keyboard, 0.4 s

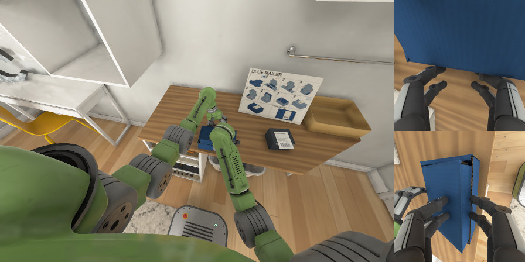R 107 638 390, 10 90 43, -20 44 -88, 40, tips 19 -29 147, 18 27 147, -18 26 147, -18 -29 147. L 123 680 534, 33 94 -8, -92 34 21, 50, tips 18 33 147, 18 -33 147, -18 -33 147, -18 33 147. Base. Camera 728, -3 81 59, 100 3 0

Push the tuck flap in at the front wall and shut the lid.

R> a1 f6 s7 k11 j2 thumb 0 0 -1 index 0 1 0 middle 0 2 0 ring 0 1 0 L> index 0 -1 -1
